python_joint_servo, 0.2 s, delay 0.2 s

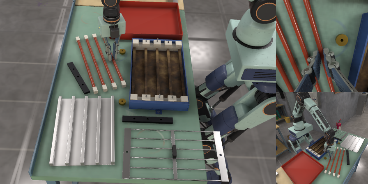R joints 7 46 5 93 -5 41 70, 567 -30 19, 0 0 -100, -94 -35 0, 10. Torso joints 329. Base. Camera 476 982 941, -2 -66 -75, -100 -2 4
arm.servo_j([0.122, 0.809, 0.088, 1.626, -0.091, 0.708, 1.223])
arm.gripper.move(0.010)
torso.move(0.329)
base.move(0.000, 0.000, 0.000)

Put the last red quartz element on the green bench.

arm.servo_j([0.120, 0.809, 0.087, 1.627, -0.090, 0.707, 1.224])
arm.gripper.move(0.022)
